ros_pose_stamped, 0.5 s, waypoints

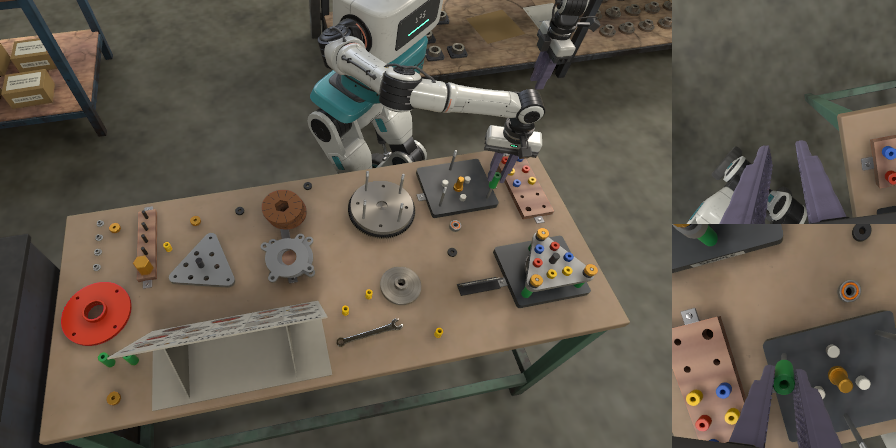R 564 -159 118, 0 0 -100, -87 -50 0, 21. L 472 206 162, 0 0 -100, 77 -64 0, 27. Base. Camera 776 -1070 1157, -36 41 -84, 75 66 0
right_pose: {position: {x: 0.5637, y: -0.1595, z: 0.1177}, orientation: {x: -0.866, y: 0.500, z: 0.002, w: 0.000}}
right_gripper: {position: 0.0208}
left_pose: {position: {x: 0.4724, y: 0.2061, z: 0.1622}, orientation: {x: -0.907, y: -0.422, z: 0.000, w: 0.001}}
left_gripper: {position: 0.0272}
base: {forward: 0.0000, left: 0.0000, turn_left: 0.000}

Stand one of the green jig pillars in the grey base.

right_pose: {position: {x: 0.5635, y: -0.1602, z: 0.0670}, orientation: {x: -0.866, y: 0.500, z: 0.002, w: 0.001}}
right_gripper: {position: 0.0000}
left_pose: {position: {x: 0.4724, y: 0.2062, z: 0.1622}, orientation: {x: -0.906, y: -0.422, z: 0.000, w: 0.001}}
